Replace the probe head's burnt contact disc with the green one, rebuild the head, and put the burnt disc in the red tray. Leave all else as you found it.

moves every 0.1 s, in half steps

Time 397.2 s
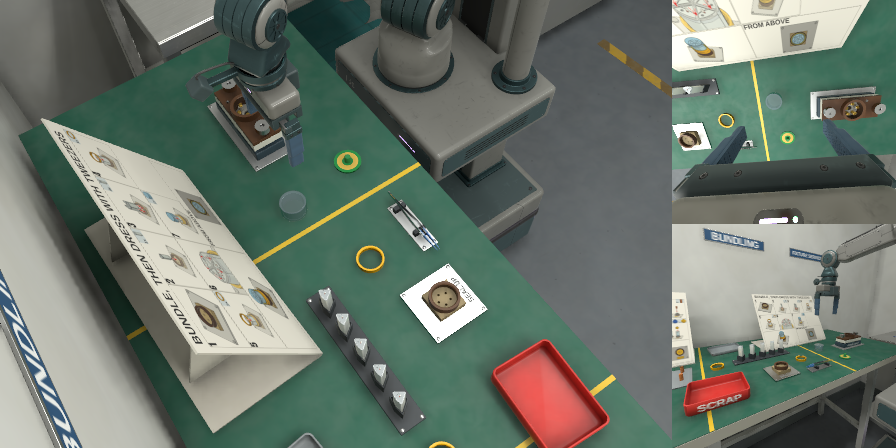C560 R471698403500600500444500583110e517625475

R500500500500500500481
R499502504500516500500
R497506510500540500470
R491512520500568500500
R488520530500592500480
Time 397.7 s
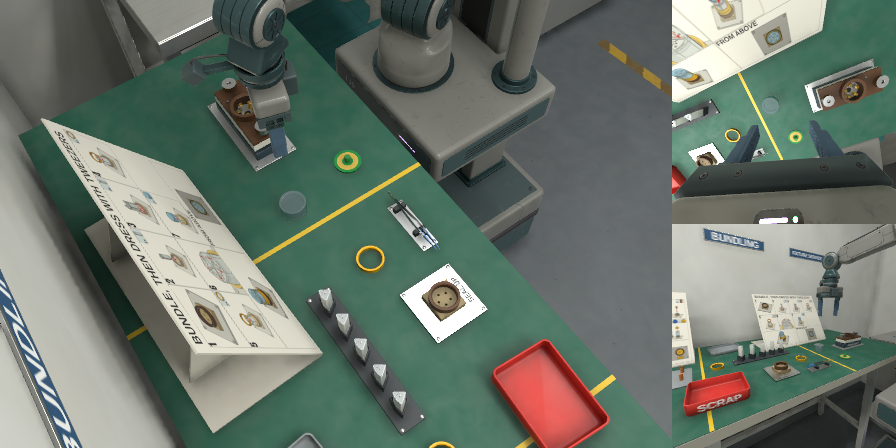C560 R469700406500600500479500598056e518625476

R483526539500606500500
R481530544500610500481
R480534550500610500500
R481536553500610500500
R479538552500610500500
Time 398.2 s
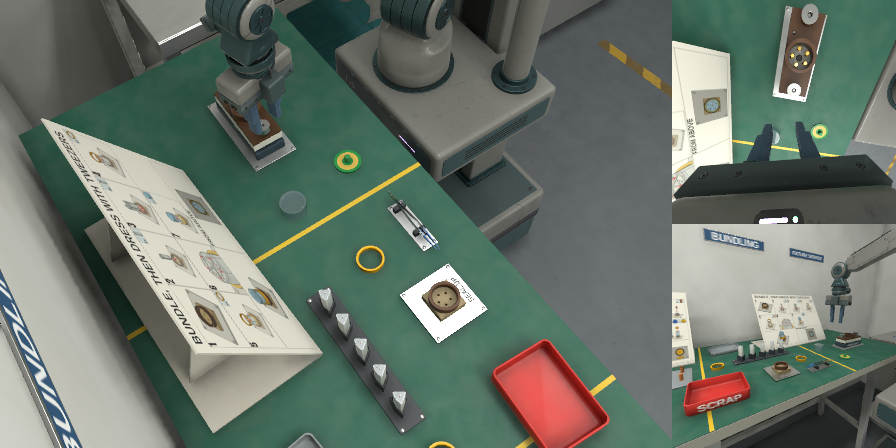C560 R464709418500600500573500569032e519624481

R480538548499610502500
R482538543499608502500
R486536536500608500500
R490532524500604500500
R495526515500596500500
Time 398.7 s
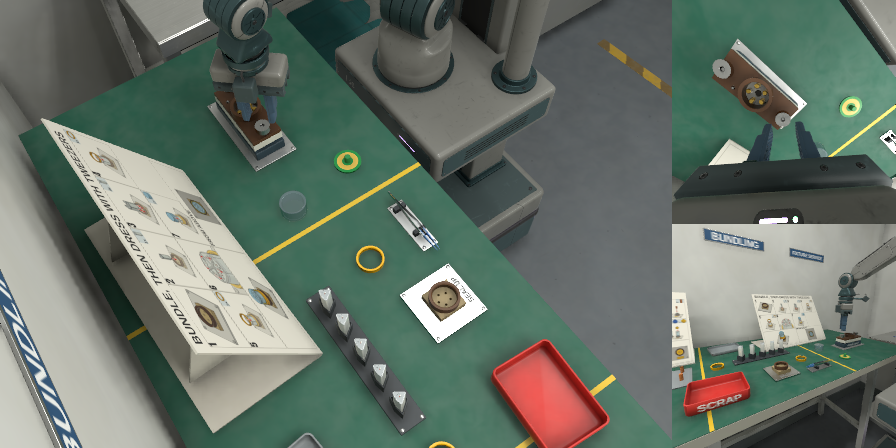C560 R460719428500600500597500476032e519624483

R498520508500570500500
R499514502500540500500
R500508500500518500500
hold
hold
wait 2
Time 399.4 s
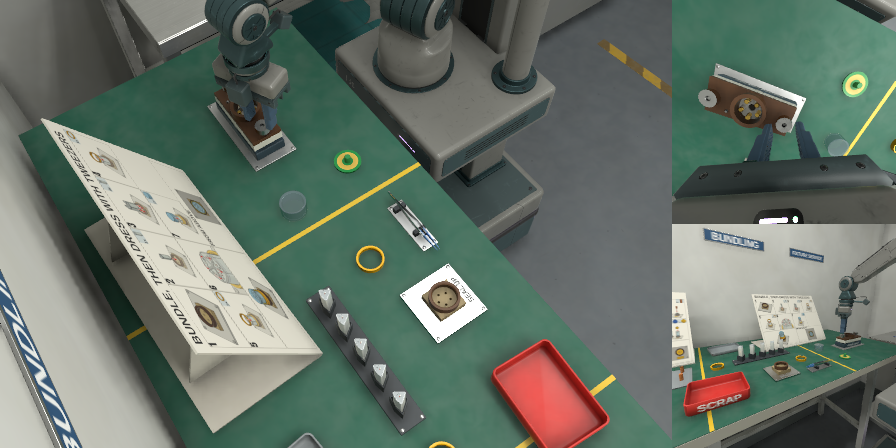C560 R460721428500600500587500450032e518624482

R500512500
R500524500
R498524499
R500516500
R500512500
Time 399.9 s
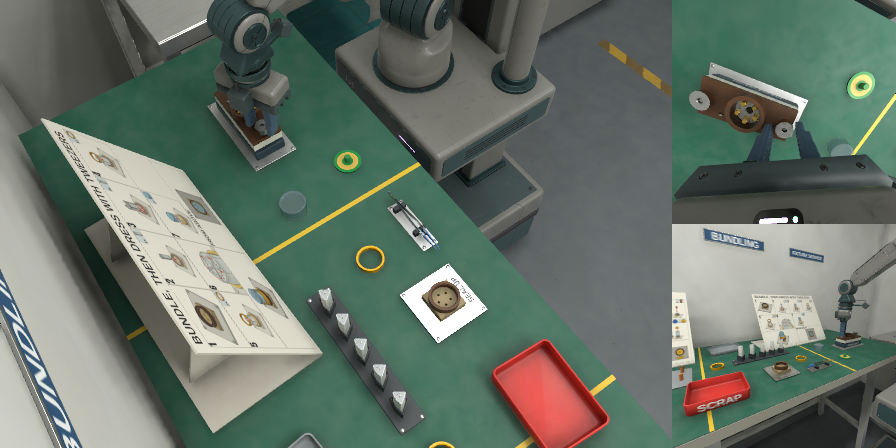C560 R460726428500600500587500451032e517624480

R500508500
R500504500
hold
hold
hold
R498500499500500500488
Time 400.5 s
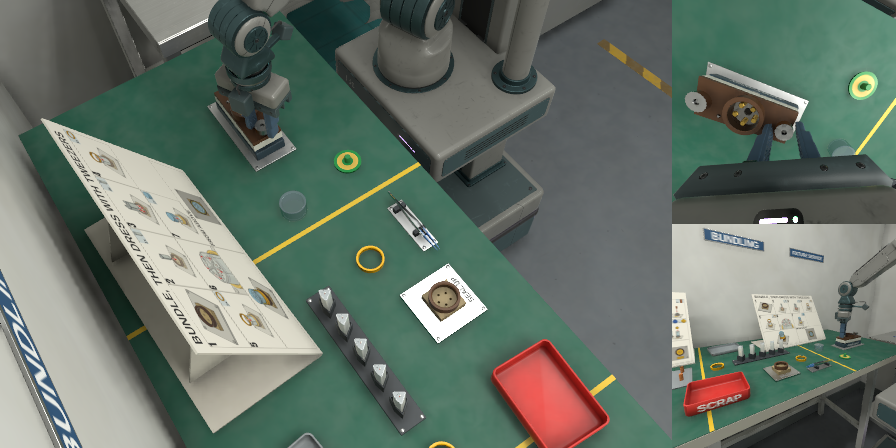C560 R460727428500600500587500451031e516625479

hold
hold
hold
R498500499500492500494
R498500499500452500500
R498500499500408500500
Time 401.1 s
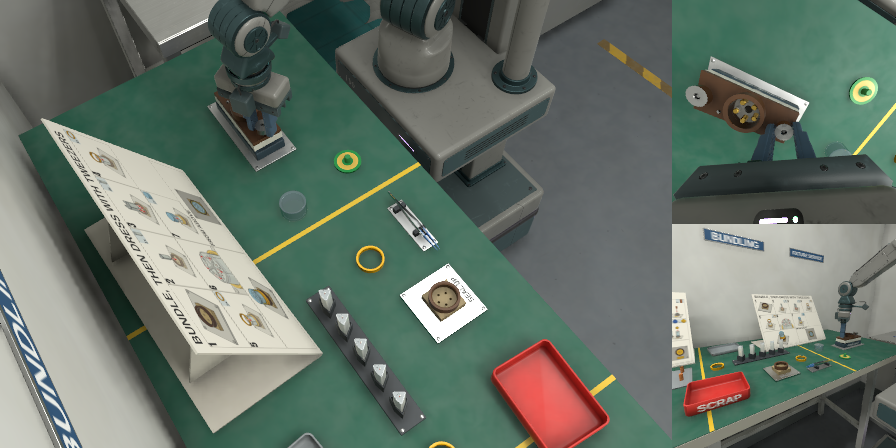C560 R460727428500600500593500464025e516625479

R498500499500386500500
R498500499500380500500
R498500499500380500500
R498500499500382500500
R498500499500382500500
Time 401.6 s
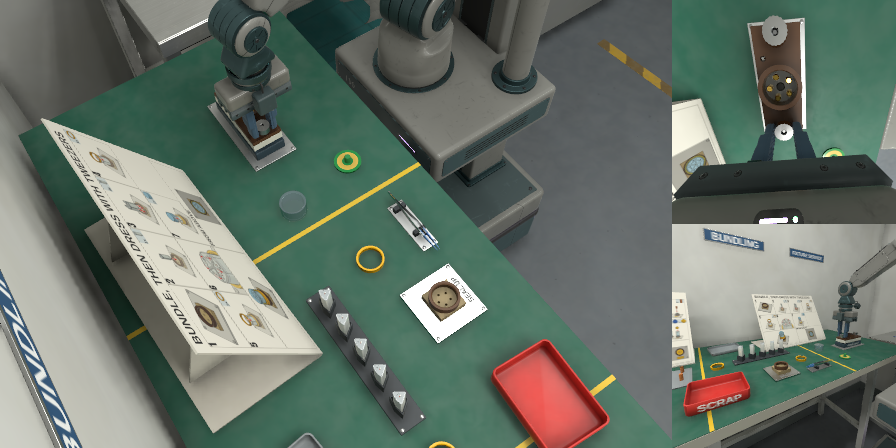C560 R460727428500600500576500565025e516625480

R498500499500382500500
R498500499500380500500
R498500499500380500500
R498500499500382500500
R498500499500382500500
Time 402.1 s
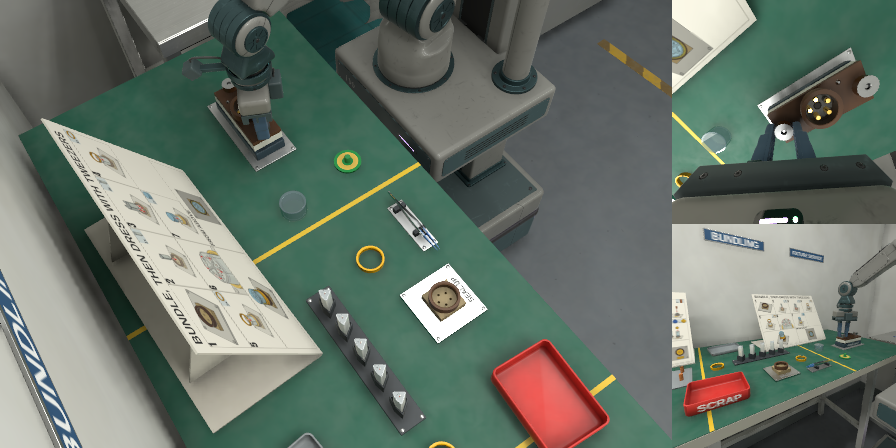C560 R460727428500600500476500597025e515625480

R498500499500382500500
R499500497500382500500
R499500497500380500500
R499500497500380500500
R499500497500382500500
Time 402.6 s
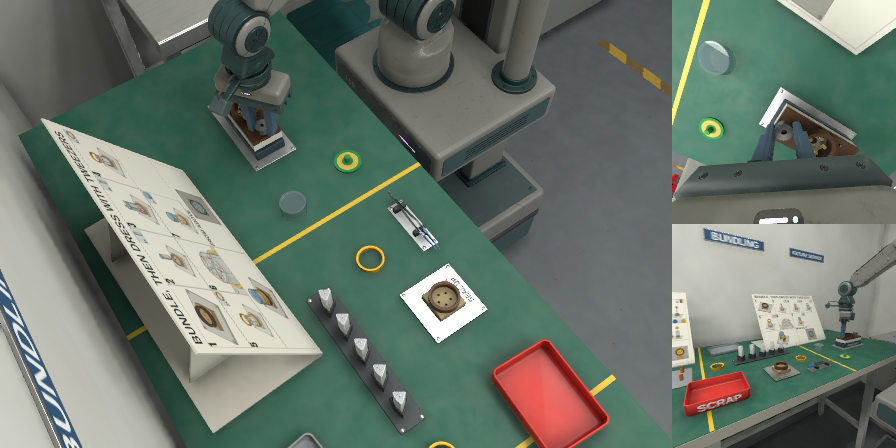C560 R460727428500600500403500523025e515625481

R499500497498382499500
R499500497498380499500
R499500497500380500500
R499500497500382500500
R499500497500382500500
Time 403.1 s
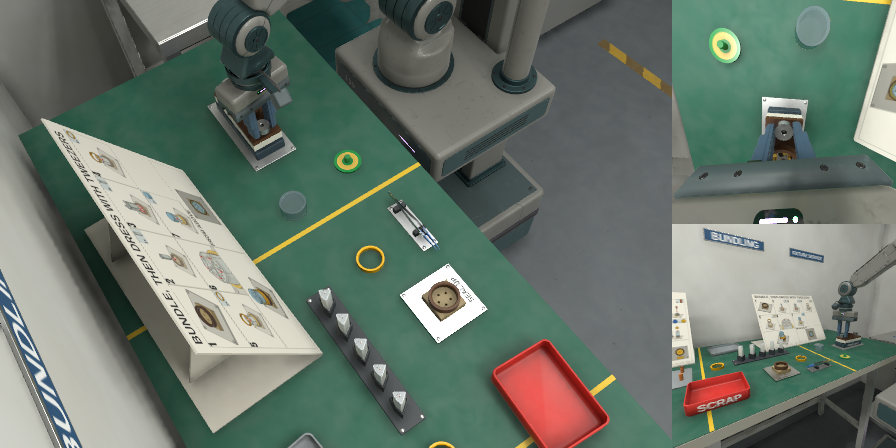C560 R460727428500600500435500424025e515625481

R499500497500380500500
R499500497500380500500
R499500497500382500500
R499500497500390500500
R499500497500430500500
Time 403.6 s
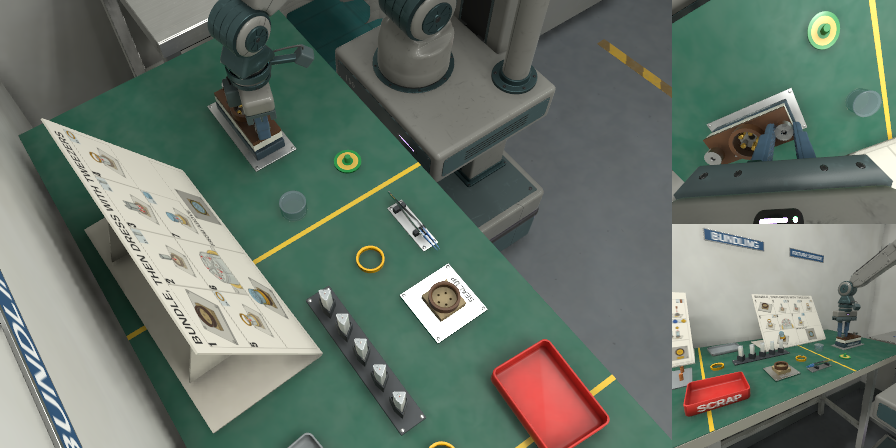C560 R460727428500600500536500407025e514625481

R499500497500474500500
hold
hold
R500500500
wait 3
R500500500500504500510
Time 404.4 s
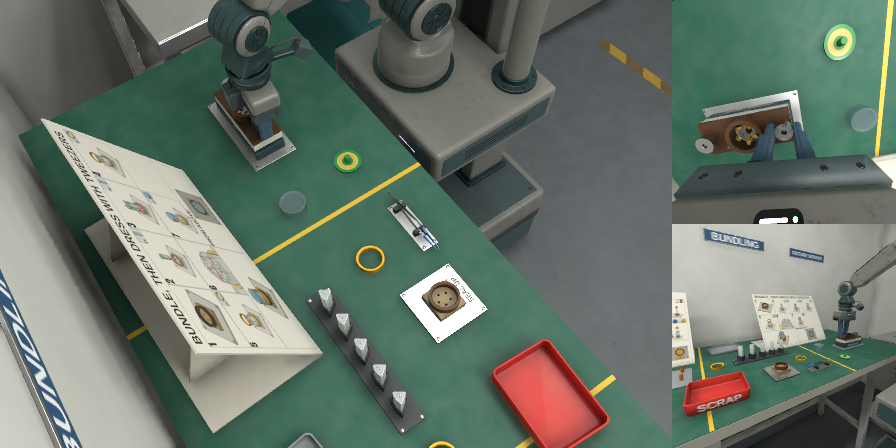C560 R460727428500600500546500411025e514625481

R499500497500514500506
R499500497500552500500
R500500500500594500500
R499500502500612500500
R500500500500616500500
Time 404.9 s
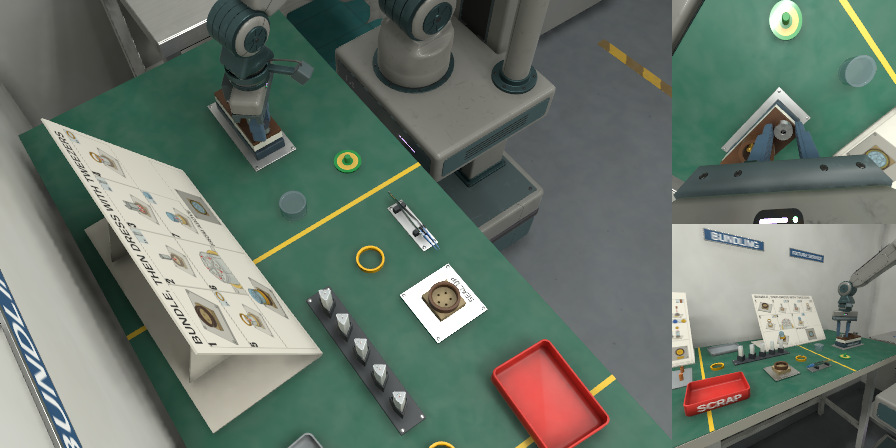C560 R460727428500600500478500402031e514625481

R500500500500616500500
R500498500500616500500
R500500500500616500500
R500500500500616500500
R500500500500616500500
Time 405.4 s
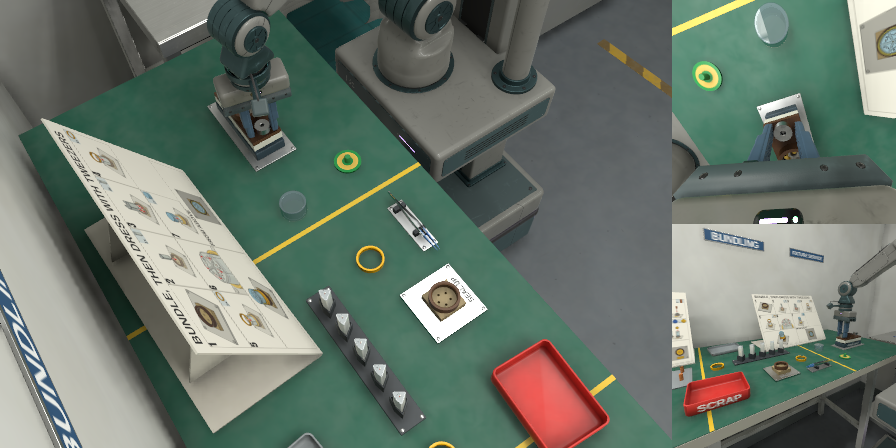C560 R460727428500600500403500475031e515625481

R500500500500616500500
R499500502500616500500
R500500500500616500500
R500500500500618500500
R500500500500616500500
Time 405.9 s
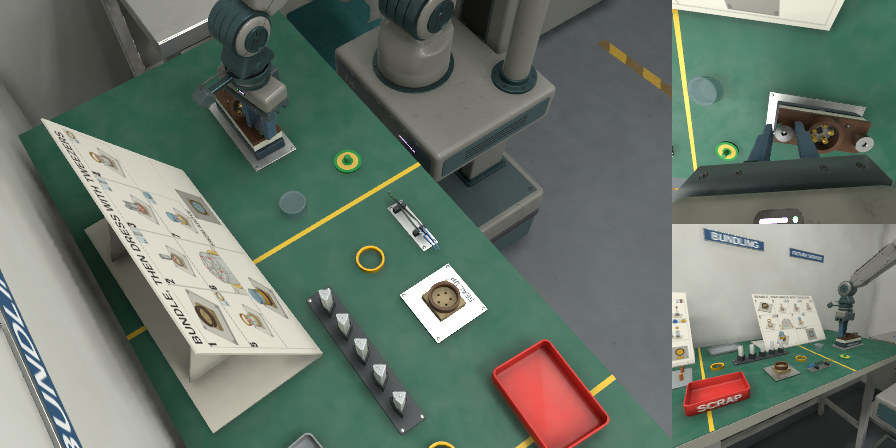C560 R460727428500600500433500574031e515625480

R500500500500616500500
R500500500500616500500
R500500500500616500500
R500500500498616499500
R500500500498616499500
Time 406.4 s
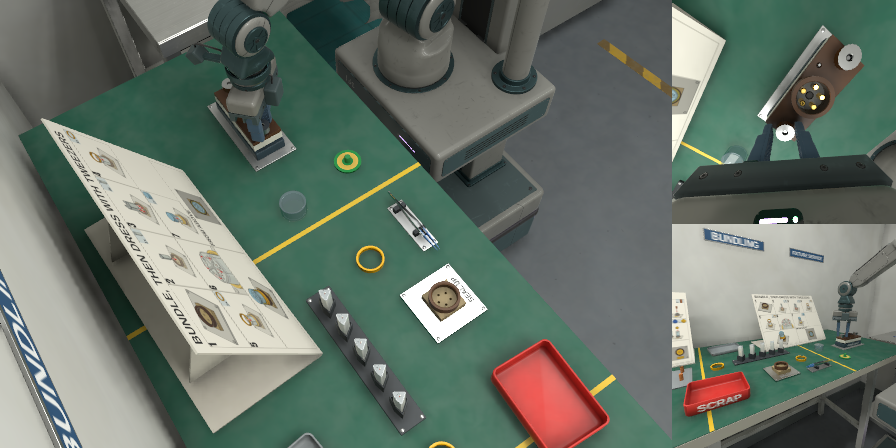C560 R460727428500600500535500594031e515625480

R500500500500616500500
R500500500500616500500
R500500500500616500500
R499498502500618500500
R500498500500616500500
